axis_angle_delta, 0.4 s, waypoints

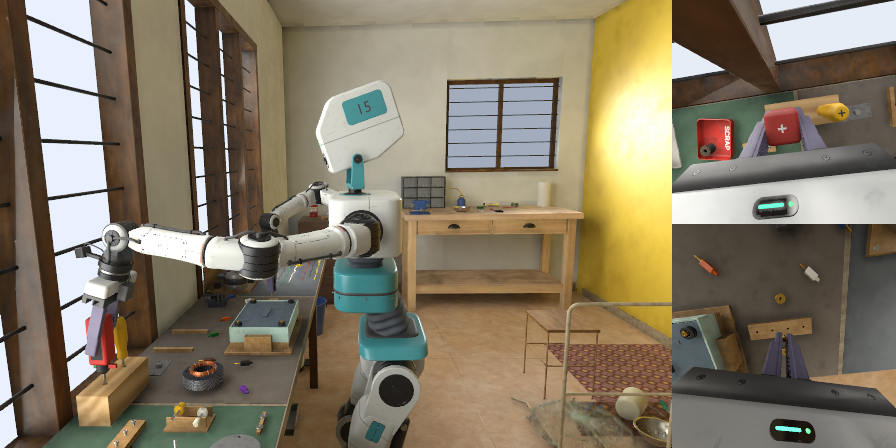R 396 -253 77, 0 0 -100, -24 -97 0, 8. L 638 457 165, 29 1 -96, 2 -100 -1, 42. Base. Camera 43 1364 576, 6 -99 -15, -100 -6 -2

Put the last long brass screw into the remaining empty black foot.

right position: -7.6 11.7 5.1; rotation: 0.23 0.56 0.80 0.4; gripper: 0.0
left position: 0.0 0.0 0.1; gripper: 3.2
base: 0.0 0.0 0.0
